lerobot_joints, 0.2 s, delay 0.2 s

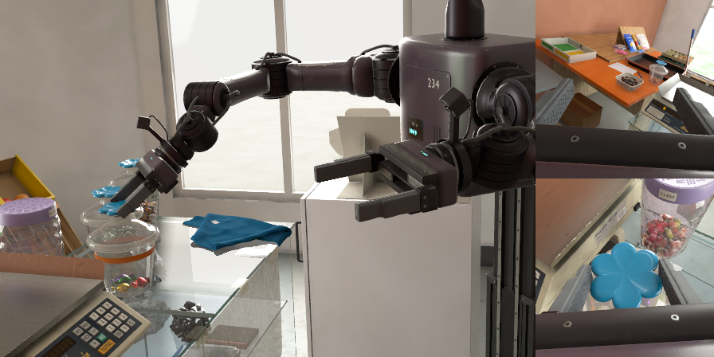R joints 88 52 -88 99 -47 -36 -59, 684 -222 203, 79 -1 -61, -1 -100 0, 73. L joints -1 34 52 126 -61 -21 -107, 514 449 376, 100 -2 -7, -2 -99 13, 110. Torso joints 845. Base. Camera 884 1260 638, -31 -91 -26, -94 34 -6
{"right_j1.pos": 87.5, "right_j2.pos": 52.5, "right_j3.pos": -88.2, "right_j4.pos": 98.6, "right_j5.pos": -47.5, "right_j6.pos": -36.4, "right_j7.pos": -58.7, "right_grip.pos": 66, "left_j1.pos": -0.9, "left_j2.pos": 34.2, "left_j3.pos": 52.2, "left_j4.pos": 126.2, "left_j5.pos": -61.4, "left_j6.pos": -21.2, "left_j7.pos": -107.2, "left_grip.pos": 100, "t1.pos": 845.4, "forward.pos": 0.0, "left.pos": 0.0, "turn_left.pos": 0.0}

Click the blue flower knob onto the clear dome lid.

{"right_j1.pos": 88.2, "right_j2.pos": 68.4, "right_j3.pos": -85.5, "right_j4.pos": 114.1, "right_j5.pos": -53.5, "right_j6.pos": -38.0, "right_j7.pos": -53.1, "right_grip.pos": 59, "left_j1.pos": -0.9, "left_j2.pos": 34.1, "left_j3.pos": 51.8, "left_j4.pos": 126.0, "left_j5.pos": -61.2, "left_j6.pos": -21.3, "left_j7.pos": -107.5, "left_grip.pos": 100, "t1.pos": 845.7, "forward.pos": -0.2, "left.pos": 0.0, "turn_left.pos": 0.0}
